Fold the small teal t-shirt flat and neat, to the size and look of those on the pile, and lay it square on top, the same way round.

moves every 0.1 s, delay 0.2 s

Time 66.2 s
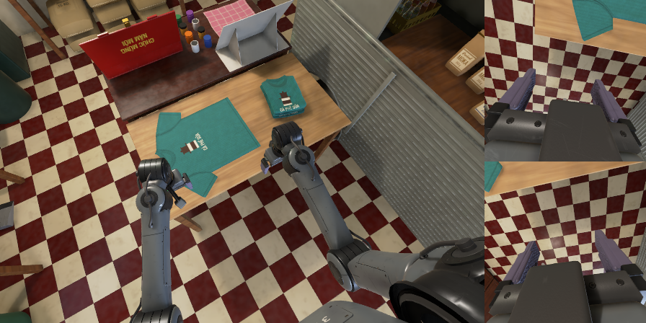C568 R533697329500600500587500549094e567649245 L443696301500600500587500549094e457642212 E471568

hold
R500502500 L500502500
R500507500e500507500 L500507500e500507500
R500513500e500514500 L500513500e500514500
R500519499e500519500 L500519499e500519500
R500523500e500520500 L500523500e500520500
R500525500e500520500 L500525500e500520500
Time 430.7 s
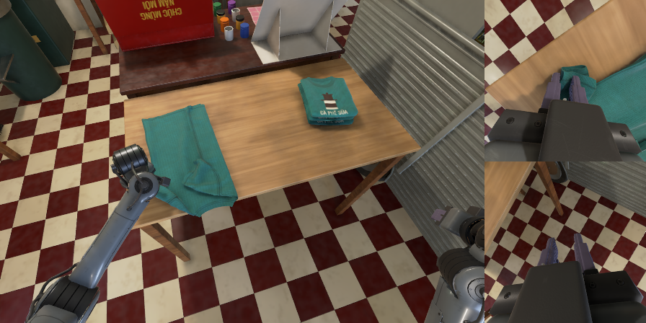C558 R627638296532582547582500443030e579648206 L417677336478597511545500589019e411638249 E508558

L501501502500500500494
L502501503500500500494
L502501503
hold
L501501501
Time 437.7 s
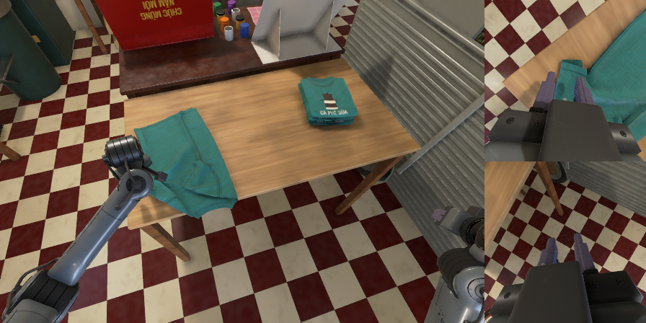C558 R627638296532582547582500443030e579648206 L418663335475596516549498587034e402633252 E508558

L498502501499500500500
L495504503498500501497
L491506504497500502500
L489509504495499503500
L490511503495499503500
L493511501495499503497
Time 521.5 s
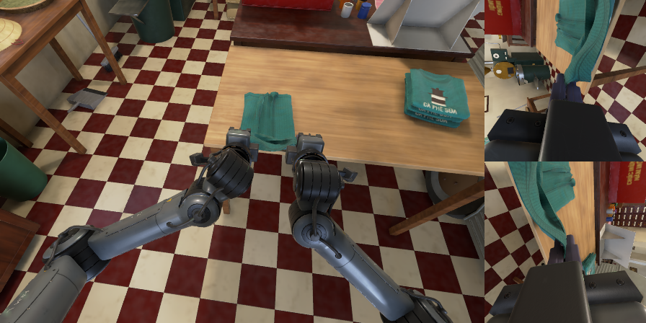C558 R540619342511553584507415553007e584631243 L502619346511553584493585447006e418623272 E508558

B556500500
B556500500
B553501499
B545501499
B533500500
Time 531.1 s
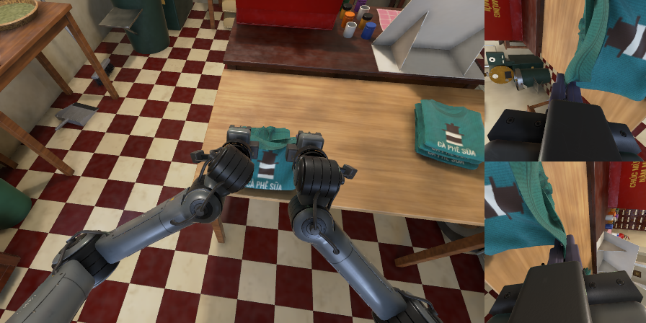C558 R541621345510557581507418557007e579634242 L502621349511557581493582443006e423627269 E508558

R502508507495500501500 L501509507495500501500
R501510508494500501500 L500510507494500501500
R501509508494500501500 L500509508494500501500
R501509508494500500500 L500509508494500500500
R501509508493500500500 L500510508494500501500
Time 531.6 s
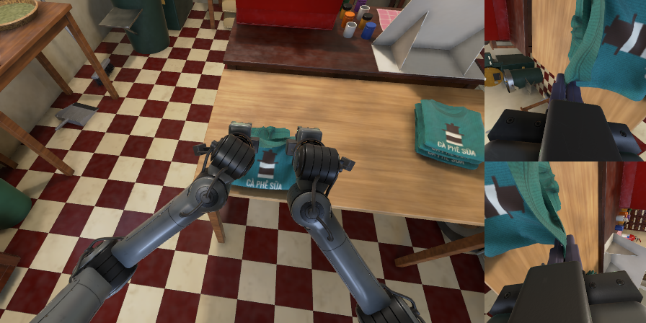C558 R541626349509566575508425565007e570635243 L502626352510566575492575435006e433632266 E508558

R502510508493500501500 L500511508493500501500
R501510508494500501500 L500510508493499501500
R501510508494500501500 L500510507494499501500
R501510508494500501500 L500510508494500501500
R500510508494500501500 L500510508494500501500
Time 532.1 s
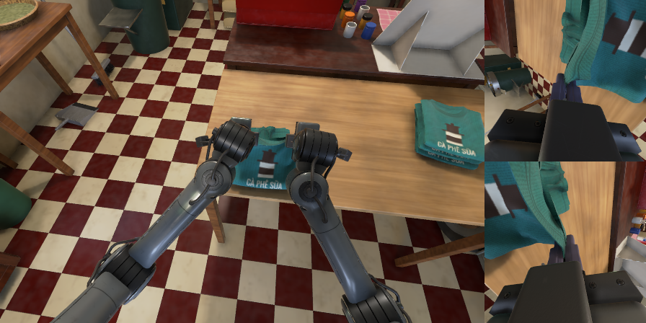C558 R542631353508575566509433574007e563633247 L502631357508575566491566426006e442632265 E508558

R501510508494500500500 L500510508494500501500
R501511508494500500500 L500511508494500501500
R500511508494500501500 L500511507494500500500
R499511507494500501500 L500511507494500500500
R500512507494500501500 L499512507494500501500
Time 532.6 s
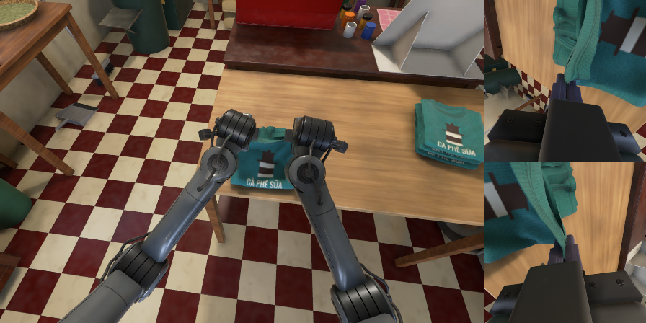C558 R542637358507582557510443581007e558630251 L502637361507582557490557418006e449630266 E508558

R500512508494500501500 L499512508494500501500
R499511508494500501500 L499511508495500501500
R499511508495500501500 L500511507495500501500
R499511508495500500500 L499511507494500501500
R499511507494500500500 L498511507494500501500
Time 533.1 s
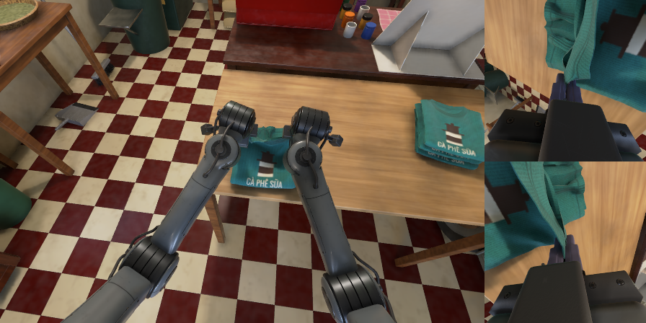C558 R542644362505588547511453587007e553625255 L502644366506588547489547413006e454627268 E508558

R499509508494501501500 L498510507494500500500
R499509507494501501500 L498509507494500500500
R498509506494500501500 L498510507494500501500
R499509506495500501500 L498509506495500501500
R498508506495500500500 L498508505495500501500
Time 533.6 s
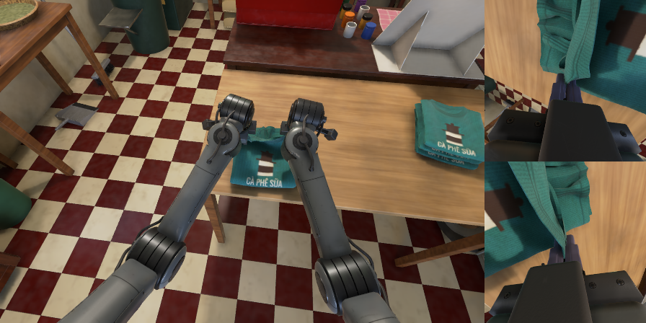C558 R541650366505593536512463592007e549618261 L501650370505593536488537408006e459621272 E508558

R498508505495500500500 L498507505495500501500
R499506505496500501500 L498506505496500500500
R499505504497500501500 L498505503496500500500
R498504503497500500500 L499505502497500501500
R498504502497500500500 L499504502498500501500
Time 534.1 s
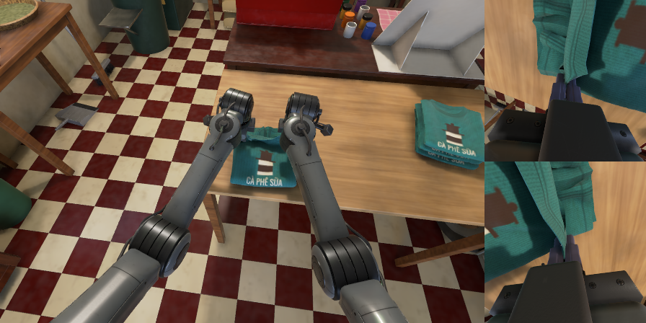C558 R540654369504596528512472595007e547610266 L500654372504596528488528405006e461615276 E508558

R499502502 L498502502498500500500
R500502501499500501500 L499501502
hold
L500501500
hold
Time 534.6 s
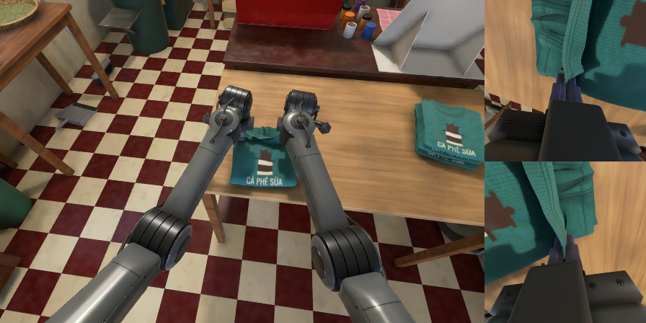C558 R540655370503597524513476596007e546606268 L499655374503597524488524404006e462613277 E508558

hold
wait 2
R500500500500500500509 L500501499499500500510
hold
L500500500
hold
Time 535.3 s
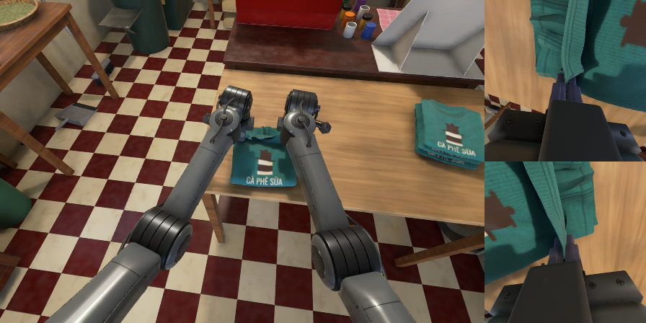C558 R540655370503597524512476596011e546606268 L499656373503597523488524404006e462612278 E508558

hold
hold
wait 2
R500500500500500500503 L500499501
R500500501 L500499501501500500503
R500499503500500499507 L500499502501500500507
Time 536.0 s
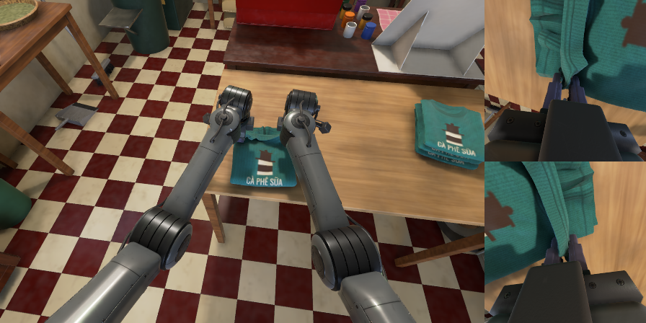C558 R540655370503597524512476596016e546606268 L499656374503597523488524404016e462612278 E508558

R500499503 L500499503
R500498504501500500514 L500498505501500500514
R501498506 L501498505
R501498506501500500507 L501499505501500500507
R500498506 L501498506
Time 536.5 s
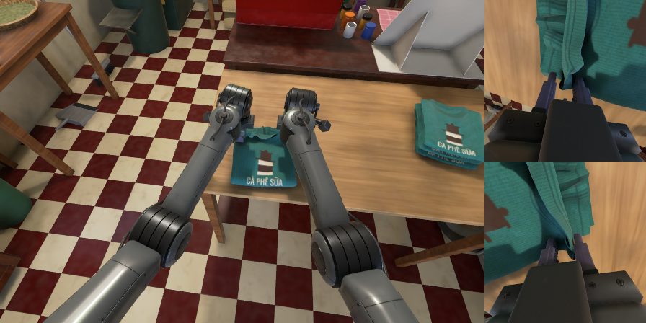C558 R540655373503597525512475596030e546603270 L499655375503597525488525404030e462611279 E508558

R500498506501500500508 L501498507501500500507
R501497507502500500500 L501498507
R501498507502500500500 L501498507502500500503
R501499507502500500500 L501498507503500499500
R501498507503500499504 L501499507503500499500
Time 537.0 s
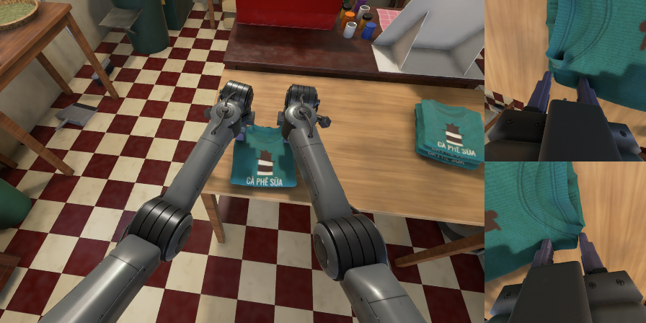C558 R540654376503596528512472595045e546599272 L500654379503596527488528405047e463607281 E508558

R500499507503500499500 L502499507503500500500
R500499508503500500500 L503498507503500500504
R500498509504500500500 L503498508503500499500
R500498509504500500504 L503498508504500499500
R500499508503500500500 L503499508504500500500
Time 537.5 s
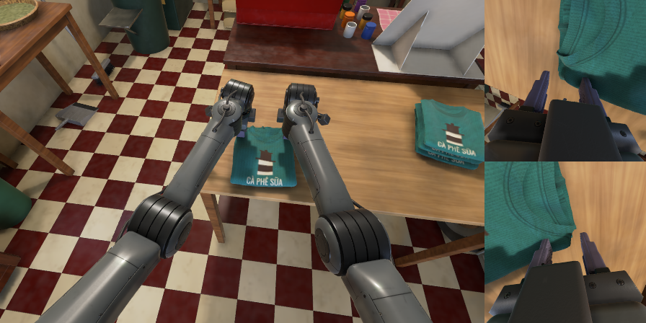C558 R540653381504594533512466593049e546596273 L501653383504594533488533406051e463605282 E508558

R500499507503500499500 L503500507503500500503
R500499507503500499500 L504499507502500500500
R499500506 L503499505502500500500
R500500504501500500500 L502499504
R500499503501500500503
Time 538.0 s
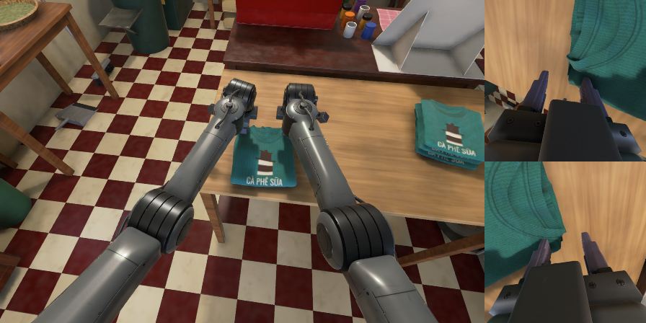C558 R540652384505592538512462592053e546591274 L503652387505592538488538408054e464602283 E508558

hold
R500499500
hold
hold
hold
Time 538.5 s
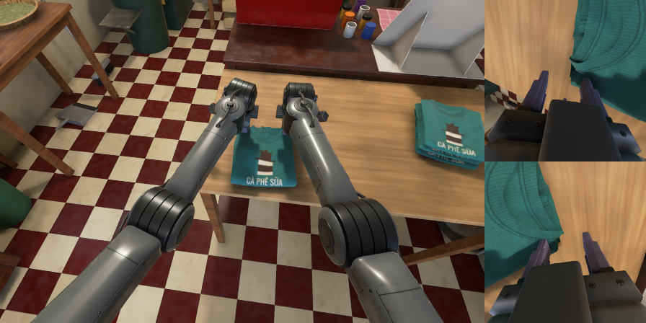C558 R540652385505592539512461591056e546591275 L503652388505592538488539408054e465601283 E508558

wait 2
R500498500 L500498500501500500500
R500496500501500500500 L500495500
R500493500 L500493500
R500492498501500500500e496508497 L500491499501500499500
R501488498e497511495 L500489498502500499500
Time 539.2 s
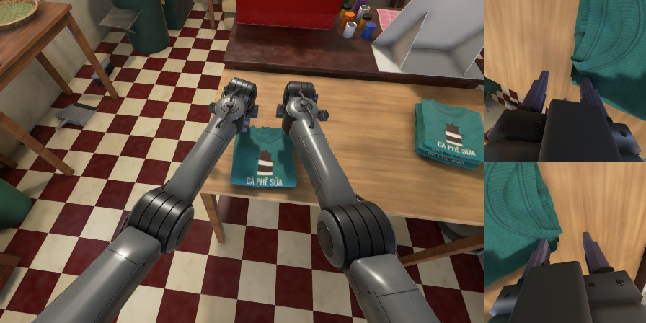C558 R540651385505592539512460591056e546593274 L503651388505592539488539409054e464602283 E508558

R500489496501500500500e500515494 L500488496502500500500
R500488494502500499500e499518493 L500488494502500500500
R499489493502500499500 L500489493502500500500
R499491491502500500500 L500491491502500500500
R499493489502500500497 L500492489502500500500
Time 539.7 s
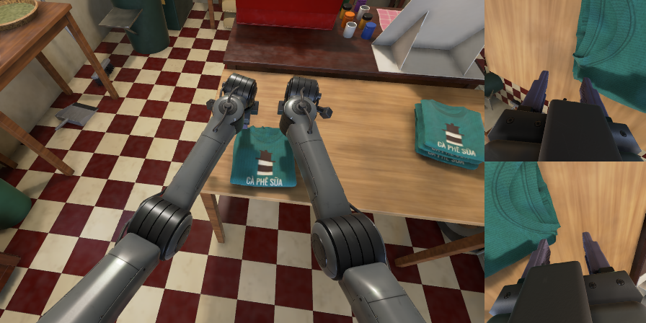C558 R540644383505590542511457590056e545601271 L503644385505590543489543410054e462608280 E508558

R499494485502500499500 L500494484502500500500
R498494480502500499500 L501495479502500499497
R497495475502500500500 L501496474502500499500
R497496473502500500500 L500496472502500500500
R497497473502500500500 L500496472502500500500
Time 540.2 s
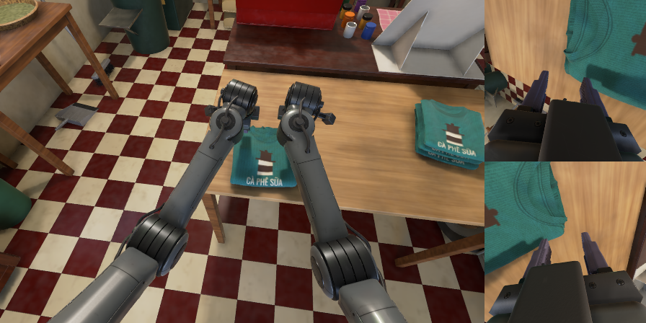C558 R539640373506588546511453588053e548615263 L503640375506588547489547412054e458619274 E508558

R497498474502500500497 L500497473
R497499476 L500499476501500500500
R498500479501500500500 L501500478501500500500
R498502481 L500502480
R498505481 L500504482
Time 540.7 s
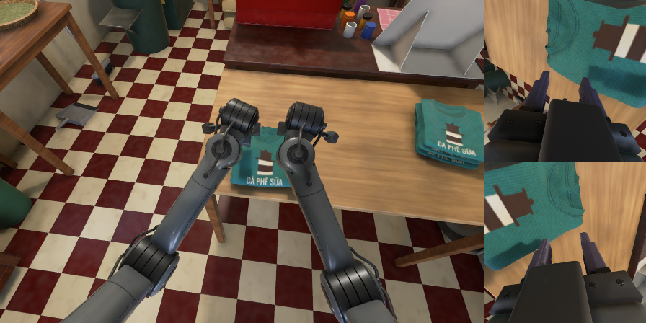C558 R538639359506587550511450586050e555626254 L503639360506587549489550414051e452629266 E508558

R499507483 L500506484
R499507485 L500508485
R499507488 L500507488
R498507491 L500506491
R499504494 L499505494
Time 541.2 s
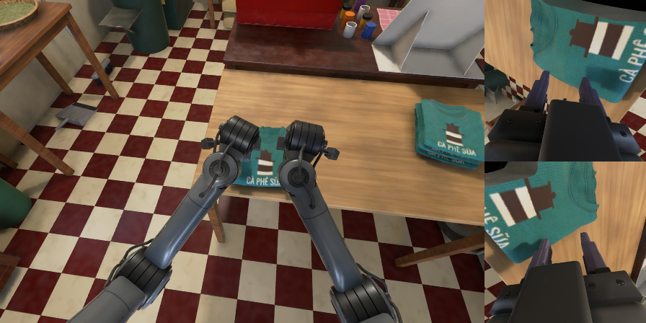C558 R537642350506587550511450586050e560632248 L503642352506587549489550414051e448634262 E508558

R500503496 L499504496
L500501498
hold
hold
R500501500 L500502500500500500497
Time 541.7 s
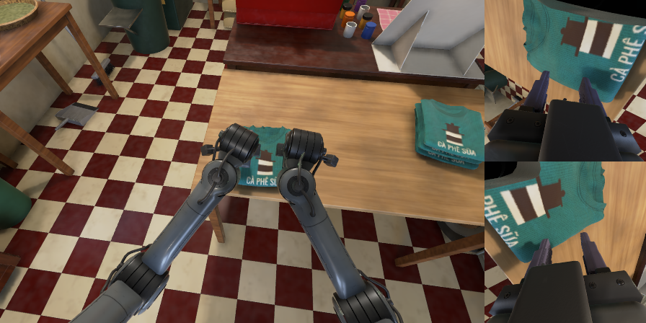C558 R536644348506587550511450586050e561633247 L503644349506587549489550414051e447635260 E508558

R500504499500500500497 L500504500501500500500
R500506499 L500507499
R500508499501500500500 L500508499
R500509499 L499509499
R500509499501500499500 L499509499501500500496
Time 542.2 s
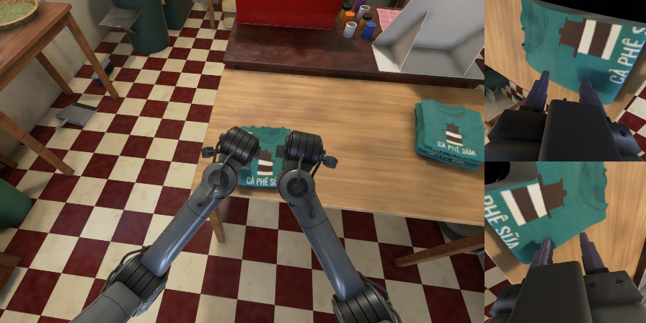C558 R537646347506586550511449586047e561634245 L503646349506586550489550414048e446636259 E508558

R499509499 L499509499
R500509499501500500496 L499509500501500500500
R500509499 L500509500
R500510499 L500509499501500500497
R500509499501500500500e494502496 L500509499
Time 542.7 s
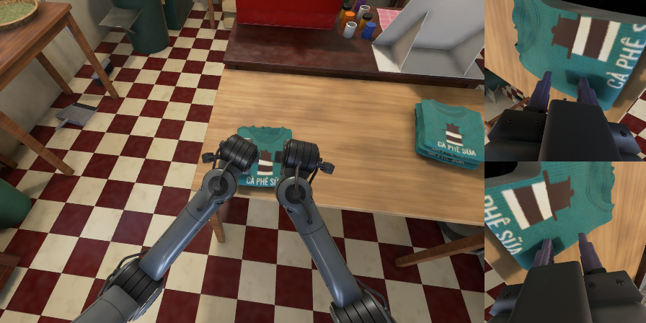C558 R536651347506585551511448585043e560637242 L503651349506586551489552415044e444637257 E508558

R500509499501500500497 L500509499501500499500
R499507499 L499506499
R500505499 L499504499
L500504500
hold
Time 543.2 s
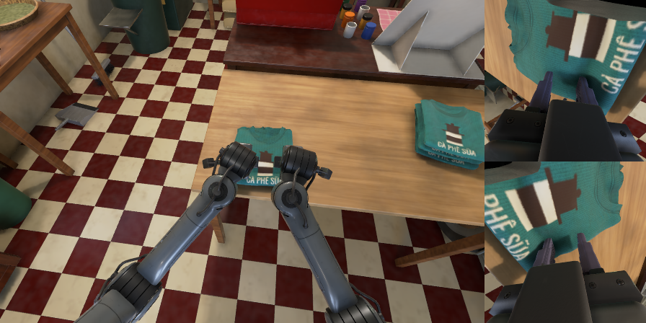C558 R536655346507585552511447584040e557638240 L503655349507585553490553416041e443639255 E508558

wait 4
R500502498 L499502498
R499502497 L499502497
R499502495 L499503495
R499502493 L499503492
R499502490 L498503490
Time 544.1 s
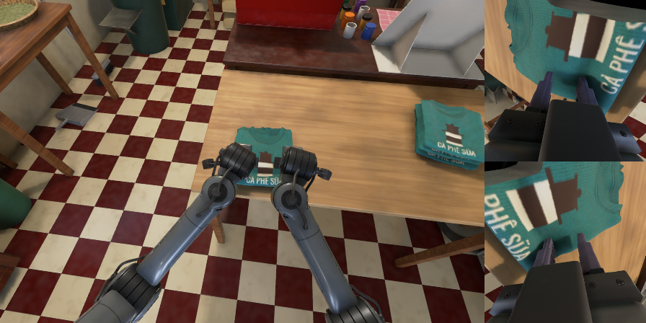C558 R536655346507585553511447584040e558638239 L503655348507585553490553416041e442639255 E508558

R499502489 L498503489
R499502489 L499502489
R499502489 L499502489
R499502488 L498503489
R499502488 L498503489
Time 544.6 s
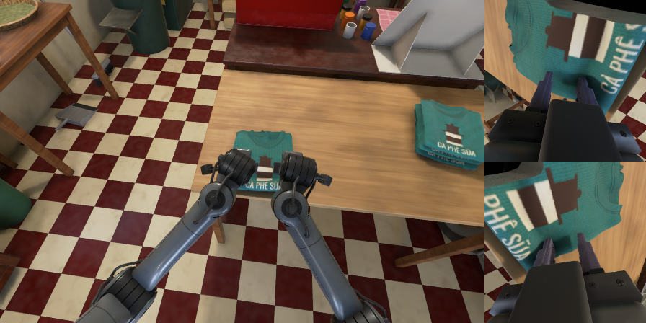C558 R536655341507585553511447584039e562640237 L502655343507585553490553416041e440640253 E508558

R499502489 L498502488
R498502489 L498502488
R498502488 L499502489
R499502488 L499503489
R500502489 L498502489
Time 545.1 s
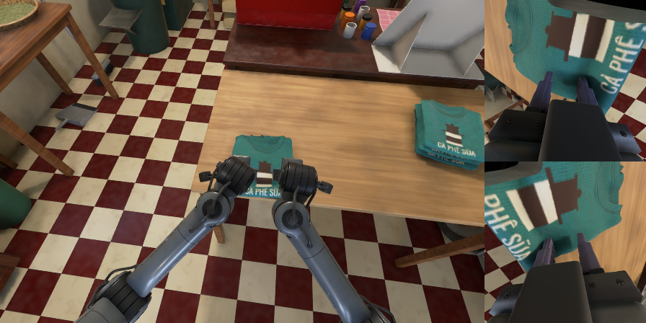C558 R535655336507585553511447584040e566641235 L501655338507585553490553416041e436642251 E508558

R499501489 L498502489
R498502488 L498502489
R499502489 L498502489
R499502489 L499502489e493499501
R499501489 L499502489
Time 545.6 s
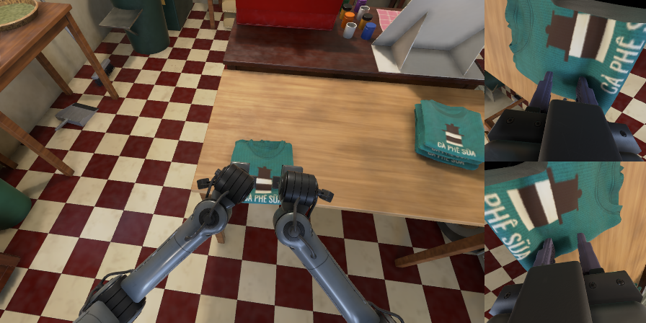C558 R534655330507585553511447584040e571641233 L501655333507585553490553416041e433642249 E508558

R499501491 L499502491
R499502492 L499502492
R499501494 L499502494
R500501495 L499502496
L499502497
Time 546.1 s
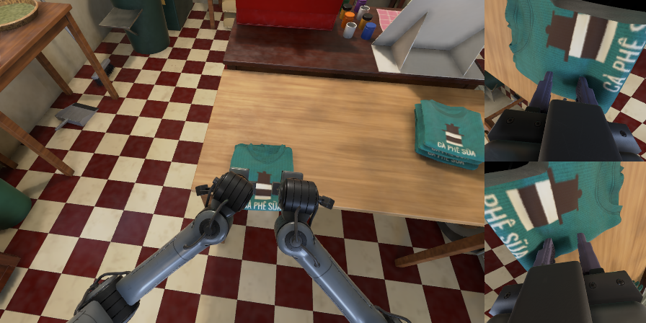C558 R534655326506585553511447584040e574641232 L500655329507585553490553416041e430642249 E508558

hold
hold
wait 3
R500499499501500500500 L500499499
R500496499502500500503 L500496499501500500503
R500493499502500499500 L499491500502500500500
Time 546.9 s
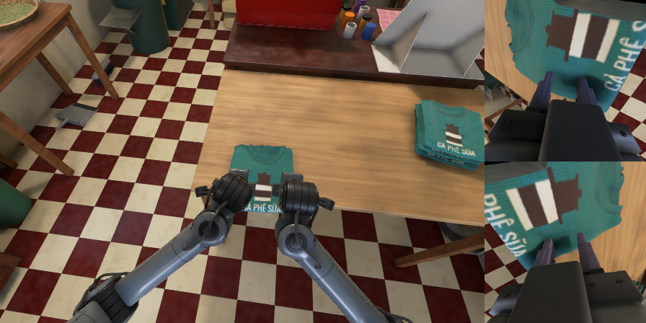C558 R534655326506585553511447584040e575641232 L500655328507585553490553416041e430642249 E508558

R499490500503500499506 L498487500503500500505
R499487501504500500500 L497483501504500500500
R499485500505500500503 L495482500504500500504
R499486499505500499500 L493483499504500499500
R499488499505500499503 L492483499505500499505
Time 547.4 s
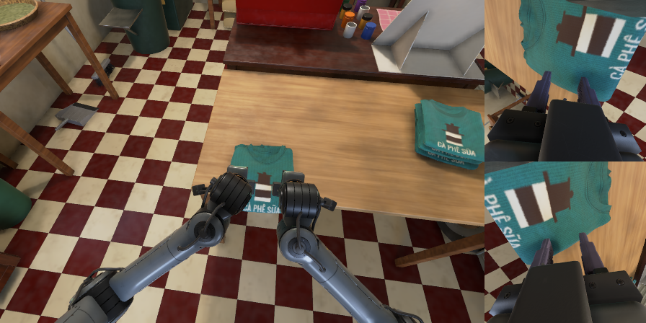C558 R533649326507581559510441580049e580638234 L499647328507581558490558419050e426640253 E508558

R498489499506500499500 L488483498506500499500
R497491499507500499504 L482483498507500499506
R497491499508500499500 L475484496507500499500
R496492498509500499504 L470485495507500499506
R495493498509500499500 L466486496508500499500
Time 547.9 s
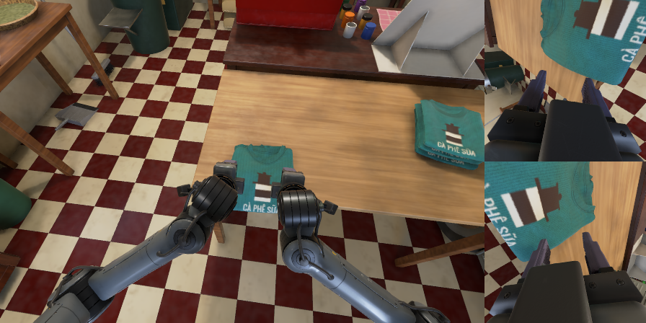C558 R532643325509572568509431572056e589633237 L490638327509574567491567427061e414637252 E508558

R494493498509500499503 L464488496508500500503
R492493498509500499500 L464492496507500500500
R493493498508500499504e513466526 L466496497506500499500
R491494497508499499500e508461530 L468498498505500499500
R492496496508499499500e505454532 L469498498505500499500
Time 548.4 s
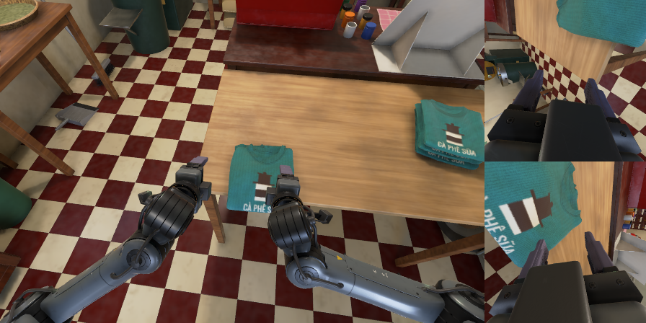C558 R529639324510559580507419559067e600617248 L471632325510564576492577437070e398637239 E508558

R494498496507500499500 L472499499504500500500
R495499497505500499503 L477499500504500500500
R497499498504500499500 L482499500
R498500498503500500500 L487500500502499500500
L492501501
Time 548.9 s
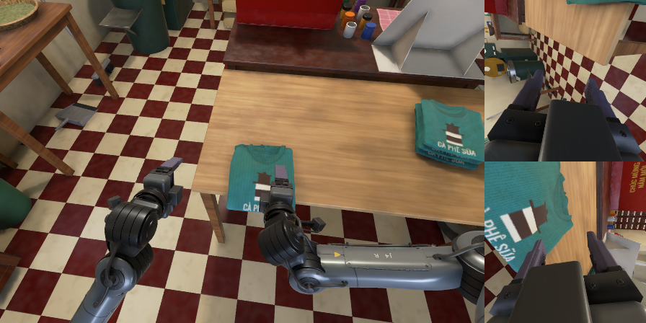C558 R525637323511548587506412547070e599594263 L457631324511558581492581442070e415649214 E508558

R498500500
hold
hold
hold
hold
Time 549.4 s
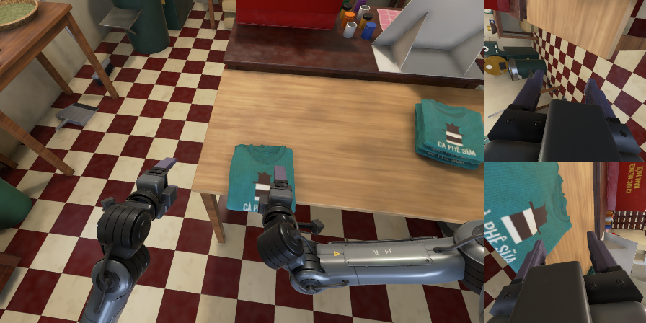C558 R525637322511547588506412546070e598592265 L455631324510557581493582443070e417649211 E508558

B495500500
B483500500
L500501497 B468500500
B457500500
B453500500
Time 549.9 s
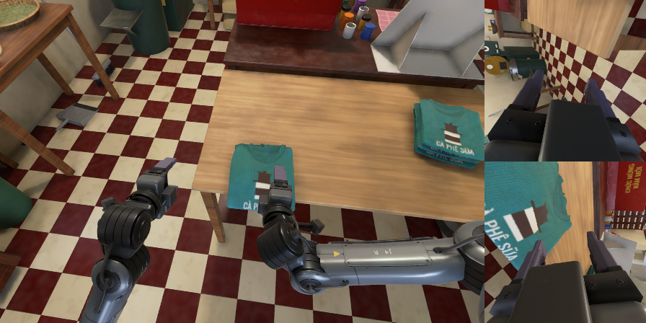C557 R525637323511547588506412546070e598592264 L455631325510557582493582443070e417650210 E508558

B459500500
B472500500
B488500500
hold
hold
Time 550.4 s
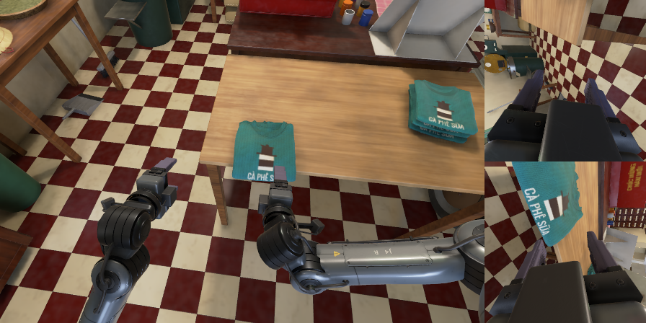C558 R525637322511547588506412547070e598592265 L455632323510558581493582443070e417649212 E508558

hold
hold
hold
hold
hold
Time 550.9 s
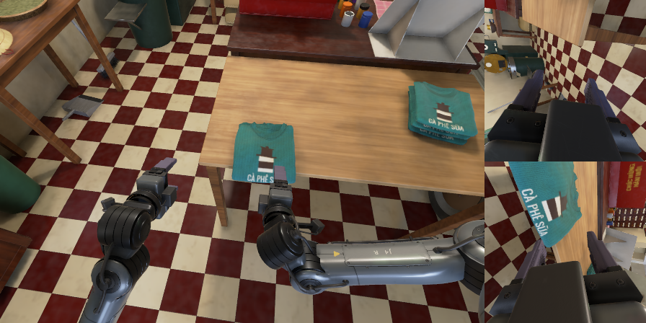C558 R525637322511547588506412547070e598592265 L455632324510557581493582443070e417649211 E508558

hold
hold
R498502500501500500500
R496505500503501499503
R493507500505501499500
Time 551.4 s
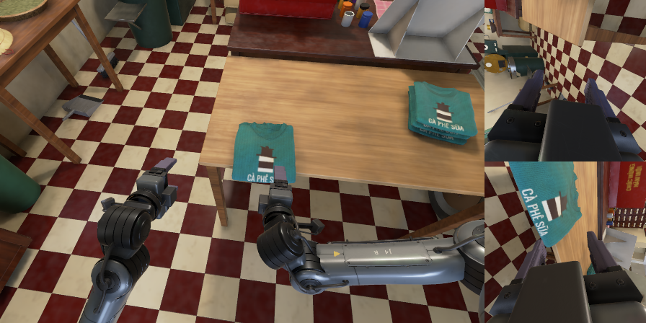C558 R525637322511546588506411546070e598591265 L455632324510557581493582443070e417649211 E508558

R494509501506501499500
R494512500508502498500
R493513500509502497505e454473518
R492512501509502497500e460485511
R493514500509503498500e469497505
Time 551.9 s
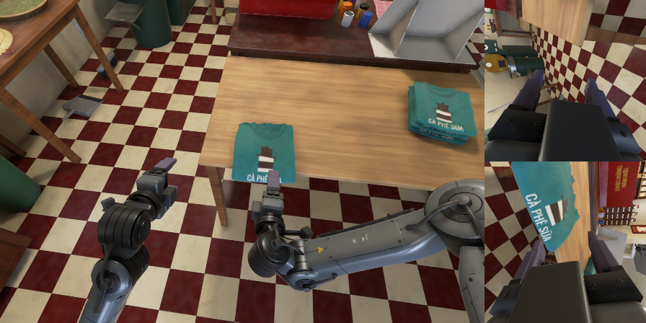C558 R521643323514533593504406533075e578574276 L455632324510557581493582443070e416649211 E508558

R493513500510503498500e477503504
R494513499509502498500e482508501
R494513499508502499500e485512501
R494514500508503499500e486518499
R494514500509503499500e485520498
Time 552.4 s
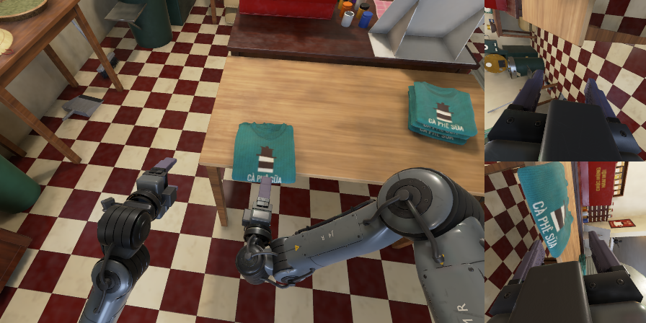C558 R517650323520515597501401515075e564576278 L455631324510557581493582443070e417649211 E508558

R494513499509503500500e485519498
R495512499508502500500e486520496
R495512500508502499500e487521495
R496511500507503499500e487521494
R497510500506502500500e491519494
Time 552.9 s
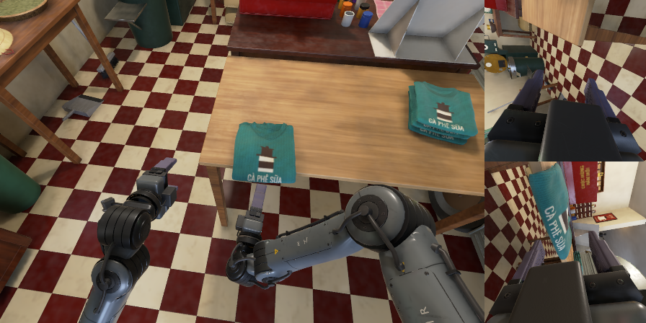C558 R514657323524498597500400497075e555587276 L455631324510557581493582443070e417649211 E508558

R498507499505501500500
R499504499503501500500
hold
hold
hold
